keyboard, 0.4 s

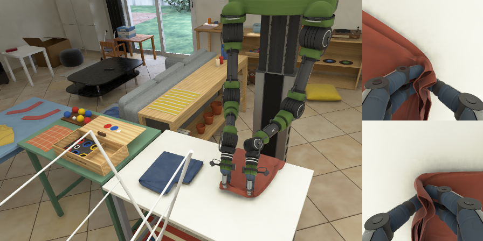R 132 1031 1019, -6 98 -17, 33 18 93, 0, tips 0 -5 145, 12 10 148, -12 11 148. L 243 1035 968, -7 97 -23, -29 -24 -93, 0, tips 0 7 145, 12 -8 147, -12 -7 148. Base. Camera 1852, -5 52 85, 100 9 0

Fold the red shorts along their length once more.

R> a14 r25 s18 k4 e1 j1 L> a16 r26 s22 k4 e2 j1
